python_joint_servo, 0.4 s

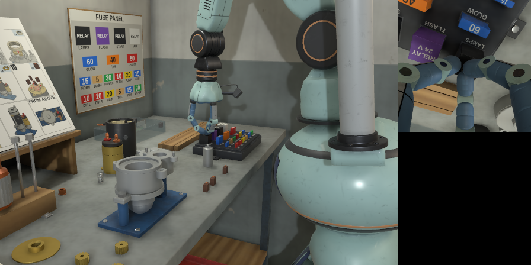R joints 17 22 135 8 15 -108, 313 -101 65, 2 -1 -100, 11 99 0, 3, tips 0 -13 146, 7 3 142, -6 4 142. Torso joints 282. Base. Camera -97 827 329, 41 -88 -26, -91 -42 0
arm.servo_j([0.292, 0.380, 2.352, 0.137, 0.270, -1.886])
arm.gripper.move(0.003)
arm.move_thumb(0.000, -0.013, 0.146)
arm.move_index(0.007, 0.003, 0.142)
arm.move_middle(-0.006, 0.004, 0.142)
torso.move(0.282)
base.move(0.000, 0.000, 0.000)

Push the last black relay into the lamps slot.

arm.servo_j([0.291, 0.310, 2.353, 0.103, 0.343, -1.850])
arm.gripper.move(0.033)
arm.move_thumb(0.000, -0.025, 0.146)
arm.move_index(0.022, 0.012, 0.146)
arm.move_middle(-0.022, 0.012, 0.147)
